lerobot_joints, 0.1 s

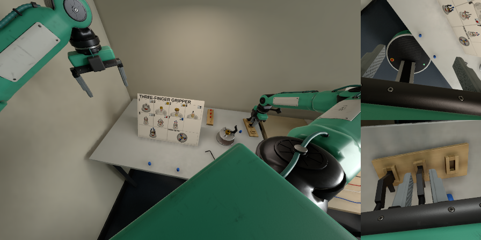R joints 74 98 -112 75 104 -54 -79, 297 -808 52, 0 0 -100, -78 62 0, 26. L joints 95 5 -66 79 91 -115 75, 579 -51 469, 0 0 -100, 0 -100 0, 110. Torso joints 715. Base. Camera 121 -49 706, 56 -38 -73, -57 -82 0
{"right_j1.pos": 74.1, "right_j2.pos": 97.8, "right_j3.pos": -112.4, "right_j4.pos": 75.2, "right_j5.pos": 104.0, "right_j6.pos": -53.6, "right_j7.pos": -79.2, "right_grip.pos": 24, "left_j1.pos": 95.4, "left_j2.pos": 5.5, "left_j3.pos": -65.8, "left_j4.pos": 78.9, "left_j5.pos": 90.7, "left_j6.pos": -115.3, "left_j7.pos": 74.7, "left_grip.pos": 100, "t1.pos": 715.3, "forward.pos": 0.0, "left.pos": 0.0, "turn_left.pos": 0.0}

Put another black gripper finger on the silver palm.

{"right_j1.pos": 73.7, "right_j2.pos": 97.3, "right_j3.pos": -113.1, "right_j4.pos": 74.8, "right_j5.pos": 104.6, "right_j6.pos": -52.7, "right_j7.pos": -79.4, "right_grip.pos": 24, "left_j1.pos": 95.4, "left_j2.pos": 5.5, "left_j3.pos": -65.8, "left_j4.pos": 78.9, "left_j5.pos": 90.7, "left_j6.pos": -115.3, "left_j7.pos": 74.7, "left_grip.pos": 100, "t1.pos": 715.4, "forward.pos": 0.0, "left.pos": 0.0, "turn_left.pos": 0.0}
